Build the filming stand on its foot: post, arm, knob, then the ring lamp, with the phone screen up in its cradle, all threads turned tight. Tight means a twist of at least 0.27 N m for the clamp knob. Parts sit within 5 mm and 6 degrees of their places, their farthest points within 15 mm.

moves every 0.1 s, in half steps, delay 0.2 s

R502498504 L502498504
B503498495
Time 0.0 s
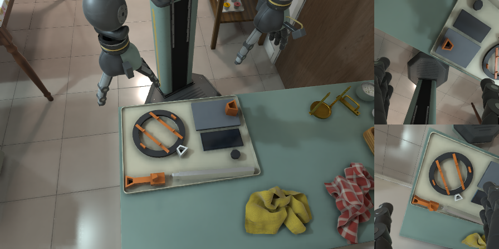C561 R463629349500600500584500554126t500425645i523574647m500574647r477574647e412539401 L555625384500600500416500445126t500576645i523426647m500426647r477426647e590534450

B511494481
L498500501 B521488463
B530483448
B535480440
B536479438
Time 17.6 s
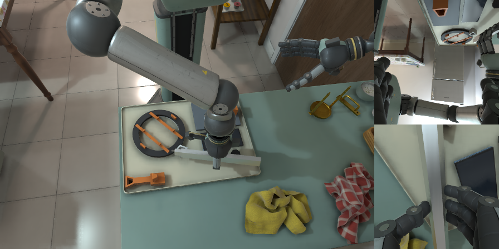C561 R529680324516599502521495598017t500484642i523518645m500519646r477519646e453580348 L577632374415553507493500400126t500576645i523426647m500426647r477426647e650579449

R508456544529560470500
R506458545533560471500
R507460543538558471500
R508462544540556472500
R508462544545554472500
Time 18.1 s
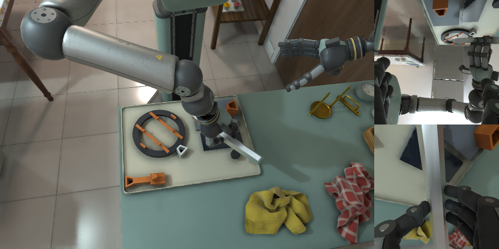C561 R532668336545589506565463566017t500484642i523518645m500519646r477519646e429587350 L577632374415553507493500400126t500576645i523426647m500426647r477426647e650579449

R508464544547552473500
R508466544552548474500e445536530
R508466544554546473500e450534530
R508468544556544474500e454534530
R508470544559540475500
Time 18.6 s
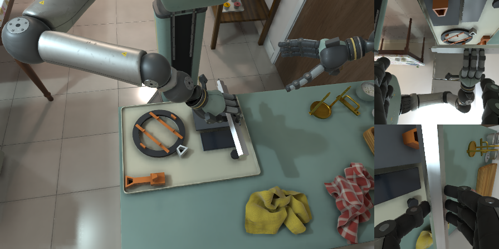C561 R536658348570570511570429506017t500483642i523518645m500518646r477519646e412598358 L577632374415553507493500400126t500576645i523426647m500426647r477426647e650579449

R510468544563536473500
R511474545565532474500
R511476545566530476500
R509476546568526475500
R508478544571522474500
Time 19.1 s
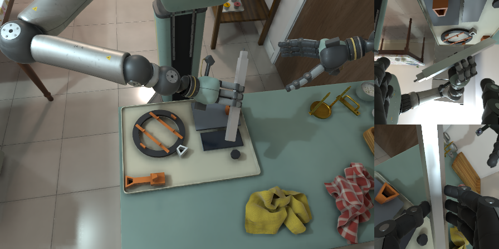C561 R539650359589544513543431442017t500483642i523518645m500518646r477519646e401608366 L577632374415553507493500400126t500576645i523426647m500426647r477426647e650579449

R510482544571518474500
R509490542568514475500e498544525
R508498540562510478500
R506510530547506482500
R503518518530502489500t500524489r500484493
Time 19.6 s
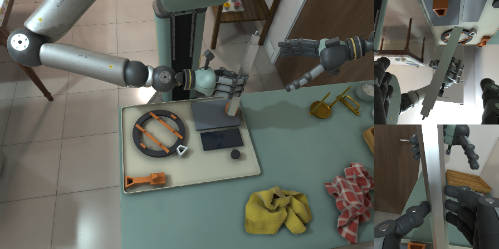C561 R543644371598513513516477404017t500483642i523518645m500518646r477519646e397620375 L577632374415553507493500400126t500576645i523426647m500426647r477426647e650579449

R500512511513500495500
hold
hold
R498498501500500500500
hold
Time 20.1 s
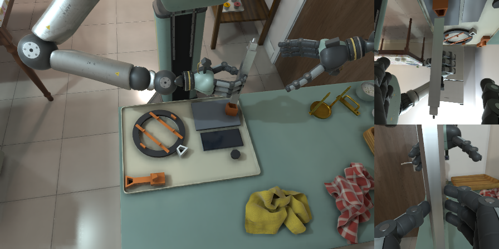C561 R544647375599500512512500401017t500483643i523518645m500518646r477518646e398627378 L577632374415553507493500400126t500576645i523426647m500426647r477426647e650579449

R500500500
R503514501
R504528500500498500500
R503530501
R501524502
R499524503
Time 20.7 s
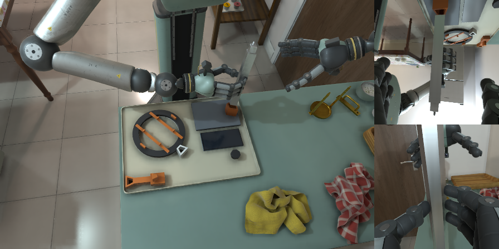C561 R544650375599500512512500401017t500483643i523518645m500518646r477518646e399628378 L577632374415553507493500400126t500576645i523426647m500426647r477426647e650579449

R499526503
R497532503
R496542502
R498546501
R498544501e508510499
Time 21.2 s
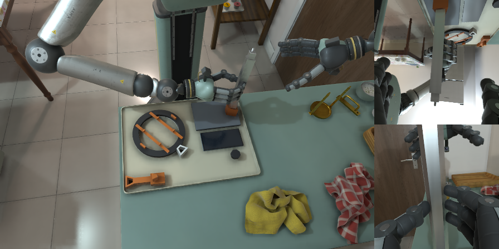C561 R545656375599499513513500401017t500483643i523518645m500518646r477518645e401631379 L577632374415553506493500400126t500576645i523426647m500426647r477426647e650579449

R496538502
R496532502
R496522502
hold
R496512502
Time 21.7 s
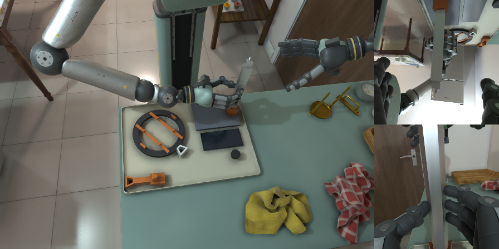C561 R545664375599499513513500401017t500483643i523518645m500518646r477518645e403634379 L577632374415553507493500400126t500576645i523426647m500426647r477426647e650579448

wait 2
R496510502t500513495i500493498m500492498r500492498
R496506502t500501500i500499500m500499500r500499500
R498504501t500499500i500501500m500501500r500501500
R498502501500500500500
R499498503i500501500m500501500r500501500
R494496502499500498500
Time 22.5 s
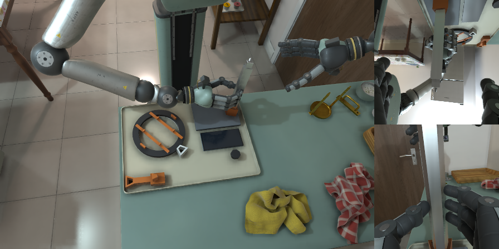C561 R545665375599500513513500401020t500482644i523519646m500519646r477519646e403634379 L577632374415553507493500400126t500576645i523426647m500426647r477426647e650579448

R476496499
R455496495500500500500
R437498485499500507500t500499500
R429500476496498517500t500497501i500501500m500501500r500501500
R427502462495496530500t500496501i500502500m500502500
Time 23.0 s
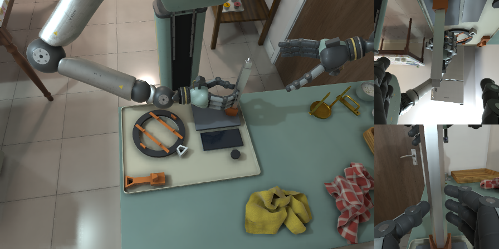C561 R540664374599499513513500401021t500481643i523520646m500520646r477520646e399632381 L577632374415553507493500400126t500576645i523426647m500426647r477426647e650579449

R431504451494494542500t500496502i500502501r500502501
R434506443492494547500
R438504442493494549500t500498501e488434483
R442506440493494549500e501444476
R443506437491494550500t500499500
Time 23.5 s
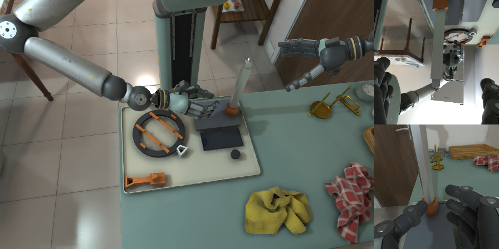C561 R521666363594529515516500401026t500478645i523522646m500522646r477522647e387614382 L577632374415553507493500400126t500576645i523426647m500426647r477426647e650579449

R445508438491496550500
R445506437490496548500
R445508437490496548500
R445510437490498548500
R444512435489498546500
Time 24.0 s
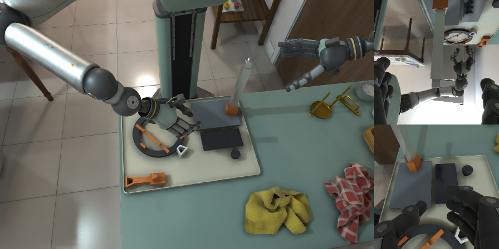C561 R504669346571568515520501402028t500476645i523522647m500522646r477522647e390602375 L577632374415553507493500400126t500576645i523426647m500426647r477426647e650579449

R443514433489498546500
R443516433491500545500e558470453
R442518436490502543500e556462459
R439522434489504541500e556454463
R437526433490506539500e559448464 Le498500494
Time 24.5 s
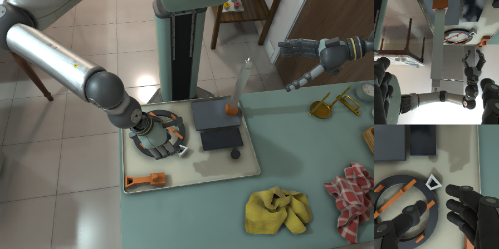C561 R487673327537593509520501402028t500476645i523522647m500522646r477522647e402595364 L577632374415553507493500400126t500576645i523426647m500426647r477426647e650579449

R436530436493508534500e559452470
R439534443495510528500e554466475
R453536461495508519500
R471534478498506510500
R484524494
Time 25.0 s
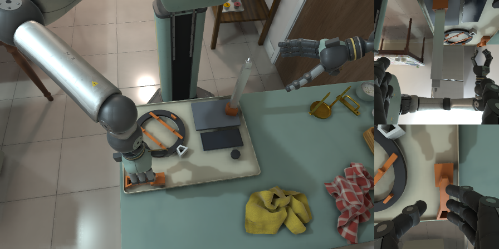C561 R469680310505600502513501401028t500476645i523522647m500522646r477522647e415583356 L577632374415553507493500400126t500576645i523426647m500426647r477426647e650579449

R496506500498500501500
hold
hold
hold
hold
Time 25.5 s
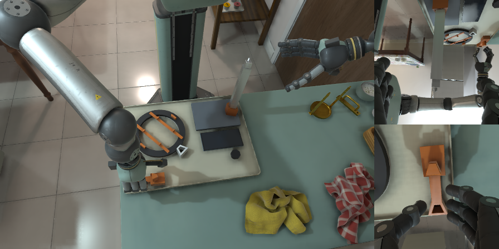C561 R465685306500600500511500401028t500476645i523522647m500522646r477522647e417585355 L577632374415553507493500400126t500576645i523426647m500426647r477426647e650579449

R501500502
R503500503
hold
hold
hold
R496512502
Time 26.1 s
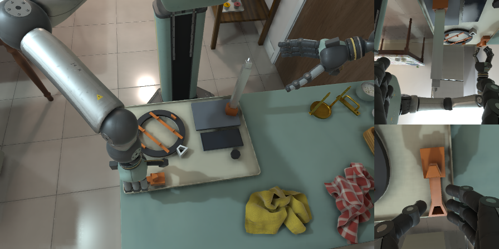C561 R466685306500600500511500401028t500476645i523522647m500522646r477522647e418585355 L577632374415553507493500400126t500576645i523426647m500426647r477426647e650579449

R496526502
R499530503
R501526502
R499526503
R499522503
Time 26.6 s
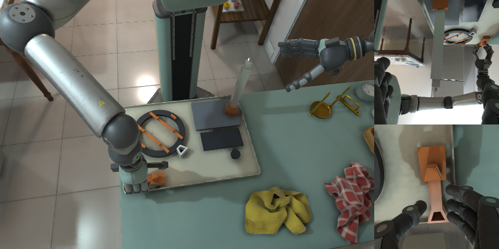C561 R466690306500600500511500401028t500476645i523522647m500522646r477522647e418587354 L577632374415553507493500400126t500576645i523426647m500426647r477426647e650579449

R499512503
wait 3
R498498501
Rt500504500i500496500m500498501r500496500
Rt500505500i500495500m500496501r500494500
Rt500505500i500495500
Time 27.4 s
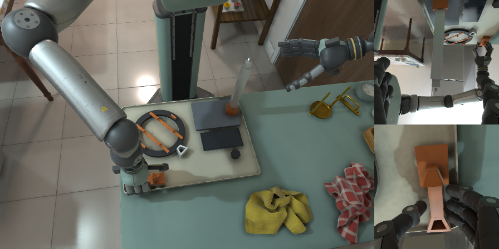C561 R466694306500600500511500401028t500476645i523522647m500522646r477522647e419590354 L577632374415553507493500400126t500576645i523426647m500426647r477426647e650579449

Rt500505500i500495500m500494500r500494500
Rt500505500i500495500m500494500r500494500
Rt500499500i500494500m500494500r500499500
Ri500499499m500494499r500500499
Rt500507497i500496498m500496498r500495498
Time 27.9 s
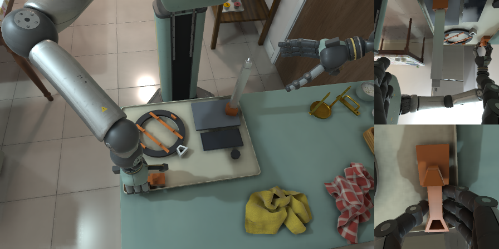C561 R466694306500600500511500401018t500481645i523516647m500516647r477516647e419590354 L577632374415553507493500400126t500576645i523426647m500426647r477426647e650579449

Rt500522491i500491496m500492496r500488496
Rt500532484i500485494m500487494r500482493
R499488503t500534481i500483493m500484493r500481492
R499472503t500532482
R502450506500496500500i500482493m500483493
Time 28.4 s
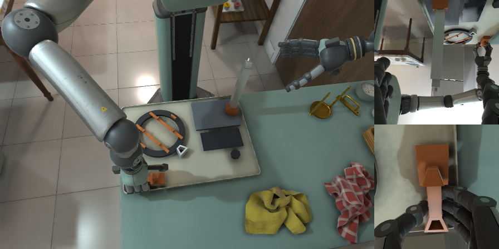C561 R466695306500600500511500401014t500482645i523514646m500513646r477514647e419590354 L577632374415553507493500400126t500576645i523426647m500426647r477426647e650579449

R509430511500488500500e501460502
R521416519500474500500e501450502
R534412533500458500500e508436503
R542418543500446500500e514436503
R546426546500442500500e521436504
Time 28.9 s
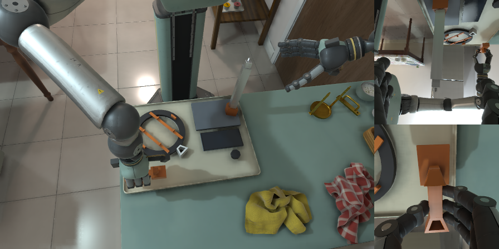C561 R468680308500600500521500402013t500483644i523515647m500514646r477514647e417582355 L577632374415553507493500400126t500576645i523426647m500426647r477426647e650579449

R548430547502438499500e526436504
R547434549503436501500e526446504
R550438551500436500500e525458502
R552438550500434500500e528458503
R550440551502434499500e537440510
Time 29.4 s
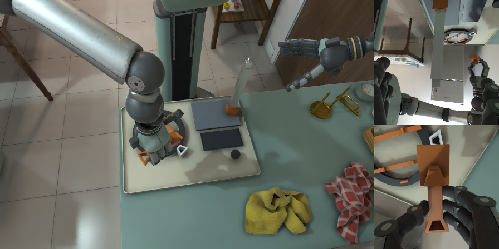C561 R481660320500600500569500428013t500483644i523515647m500514647r477514647e421564357 L577632374415553507493500400126t500576645i523426647m500426647r477426647e650579449

R550444551502434499500e540440513
R550444551500434500500e537452510
R550446551500434500500e536460508
R552448550502434499500e540460511
R550450551502434499500
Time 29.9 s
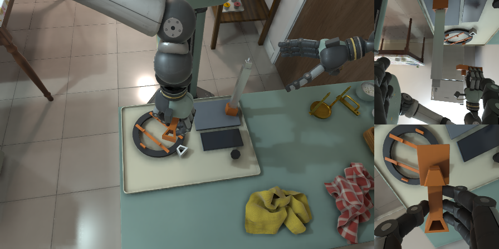C561 R495644334500600500599500483013t500483644i523515647m500514647r477514647e429550360 L577632374415553507493500400126t500576645i523426647m500426647r477426647e650579449

R551448552500432500500
R552448552500432500500
R553452553502432499500
R551454552502432499500e546462522
R551454552500432500500e548460525
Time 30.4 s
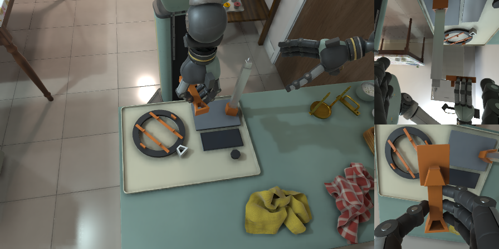C561 R510630347500600500589500546013t500483644i523515647m500514647r477514647e439539364 L577632374415553507493500400126t500576645i523426647m500426647r477426647e650579449

R552454552500430500500e549464527
R552458552502430499500e549468527
R552460552502430499500
R551466552500432500500
R548474551500434500500
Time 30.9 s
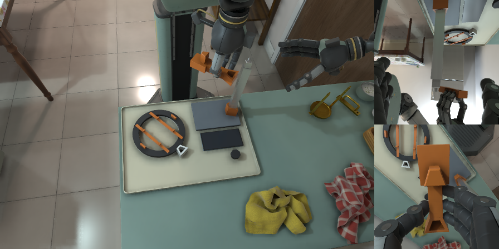C561 R525618361500600500542500591013t500483644i523515647m500514647r477514647e452529371 L577632374415553507493500400126t500576645i523426647m500426647r477426647e650579449

R540488544501444497500
R528506529501460497500
R513512516500478500500
R503506507t500530484i500482492r500480492
hold
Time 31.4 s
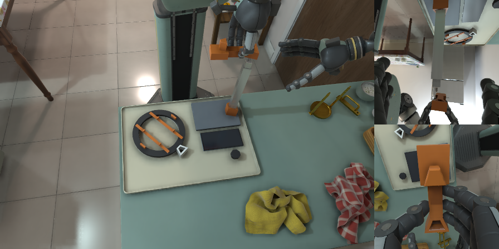C561 R538614373500600500489500599013t500483644i523515647m500514647r477514647e462524376 L577632374415553507493500400126t500576645i523426647m500426647r477426647e650579449

hold
hold
hold
hold
R494498501
hold
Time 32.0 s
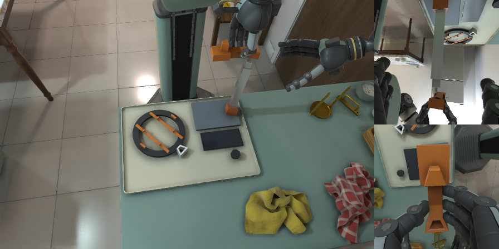C561 R539615374500600500485500599013t500483644i523515647m500514647r477514647e464525376 L577632374415553507493500400126t500576645i523426647m500426647r477426647e650579449

hold
hold
R499512503504494500500
R502526504508490503500e516510491
R501530502508492503500
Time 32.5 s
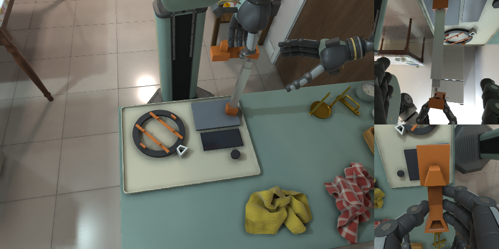C561 R538615373500600501485499599013t500483644i523515647m500514647r477514647e463525376 L577632374415553507493500400126t500576645i523426647m500426647r477426647e650579449

R499526503
R497522503r500480491
R494518502
R496520502
R496524502
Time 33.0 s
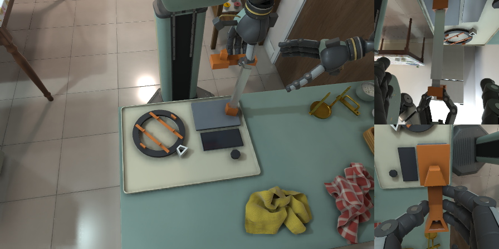C561 R539623374498600505480495598013t500483644i523515647m500514647r477514647e466528373 L577632374415553507493500400126t500576645i523426647m500426647r477426647e650579449

R498522501
R498516501
R497508503
hold
R496506502
